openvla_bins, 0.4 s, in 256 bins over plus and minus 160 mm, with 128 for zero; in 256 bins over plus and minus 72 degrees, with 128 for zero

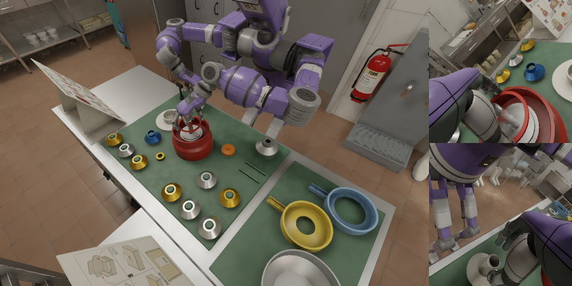R -94 -245 1036, 5 64 77, 96 19 -22, 44, tips 15 17 124, 24 77 125, 6 76 125, -10 40 66. L -99 -81 813, 2 65 76, 92 -32 24, 87, tips 15 5 125, 24 -97 126, 6 -98 125, -10 -42 57. Base. Camera 1585, -4 -64 -77

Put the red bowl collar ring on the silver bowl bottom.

128 137 137 128 128 128 117 128 128 128 128 128 128 128 128 128 128 128 128 129 139 141 129 128 128 192 128 128 128 128 128 128 128 128 128 128 128 128 128 128 128
